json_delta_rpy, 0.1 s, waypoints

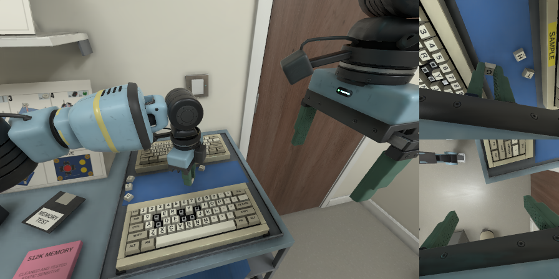R 389 -175 231, -1 0 -100, 97 22 -1, 110. L 519 55 49, 1 0 -100, 96 -30 0, 17. Camera 200 0 400, 82 0 -57, 0 -100 0

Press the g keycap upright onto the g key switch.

{"right": {"position": {"x": -0.9, "y": 0.7, "z": 0.0}, "rotation": {"roll": -0.2, "pitch": 0.1, "yaw": 0.5}}, "left": {"position": {"x": -21.9, "y": 0.0, "z": 11.0}, "rotation": {"roll": 0.1, "pitch": 0.5, "yaw": 24.5}, "grip": 0.09}}
